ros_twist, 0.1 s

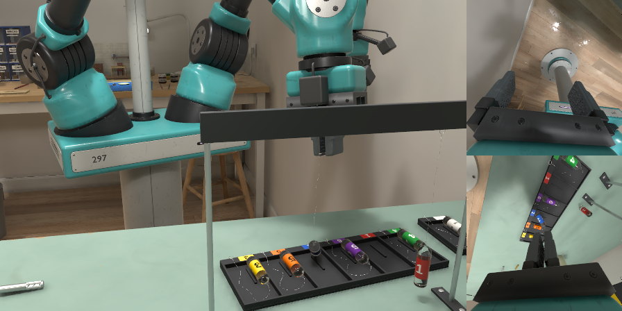R 680 48 160, 21 -4 -98, 88 44 17, 6. L 420 299 182, 0 0 -100, 0 -100 0, 94. Camera 1114 -333 329, -84 45 -31, 48 88 -1

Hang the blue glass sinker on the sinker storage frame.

right_twist: {linear: {x: 0.029, y: 0.018, z: 0.053}, angular: {x: 0.23, y: -0.51, z: -1.06}}
right_gripper: {position: 0.007}
left_twist: {linear: {x: 0.000, y: 0.000, z: 0.000}, angular: {x: 0.00, y: 0.00, z: 0.00}}
left_gripper: {position: 0.094}
